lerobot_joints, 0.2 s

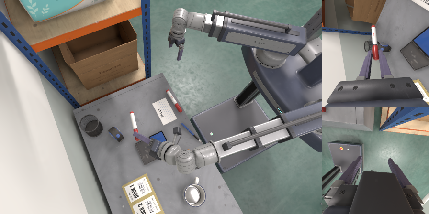R joints 40 21 13 0 -90 -40, 385 -447 919, 0 0 -100, 0 -100 0, 80. L joints -8 96 112 51 -60 37, 746 -95 1028, 39 -74 -54, -48 34 -81, 19. Torso joints 668. Camera 787 113 1876, -19 -31 -93, -89 45 4
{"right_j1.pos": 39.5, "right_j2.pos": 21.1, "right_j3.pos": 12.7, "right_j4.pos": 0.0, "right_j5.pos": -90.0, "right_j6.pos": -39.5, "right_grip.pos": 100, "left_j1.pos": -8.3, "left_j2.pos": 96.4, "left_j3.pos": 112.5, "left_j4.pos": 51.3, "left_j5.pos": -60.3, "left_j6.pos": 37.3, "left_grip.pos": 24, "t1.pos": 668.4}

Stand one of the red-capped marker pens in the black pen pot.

{"right_j1.pos": 39.5, "right_j2.pos": 21.1, "right_j3.pos": 12.7, "right_j4.pos": 0.0, "right_j5.pos": -90.0, "right_j6.pos": -39.5, "right_grip.pos": 100, "left_j1.pos": -11.9, "left_j2.pos": 100.4, "left_j3.pos": 116.2, "left_j4.pos": 48.4, "left_j5.pos": -50.0, "left_j6.pos": 22.6, "left_grip.pos": 0, "t1.pos": 668.4}
